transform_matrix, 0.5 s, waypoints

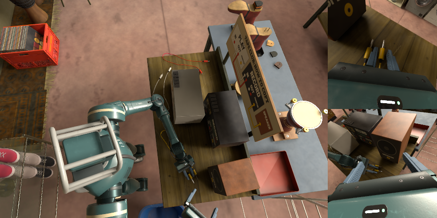R 466 -230 272, 61 56 -56, 67 -74 0, 110. L 454 -118 16, 29 -75 -60, -93 -37 0, 26. Base. Camera 293 -109 1215, 5 34 -94, 99 -13 0
right matrix: 0.419 0.673 0.609 0.466 0.378 -0.739 0.557 -0.230 0.826 -0.004 -0.564 0.272; gripper: 0.110
left matrix: 0.220 -0.930 0.294 0.454 -0.556 -0.367 -0.746 -0.118 0.801 0.001 -0.598 0.016; gripper: 0.026
base: 0.000 0.000 0.000

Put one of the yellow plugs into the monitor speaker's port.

right matrix: 0.420 0.673 0.608 0.467 0.377 -0.739 0.558 -0.231 0.825 -0.005 -0.565 0.272
left matrix: 0.228 -0.930 0.289 0.454 -0.564 -0.368 -0.739 -0.118 0.794 0.005 -0.608 0.015; gripper: 0.000
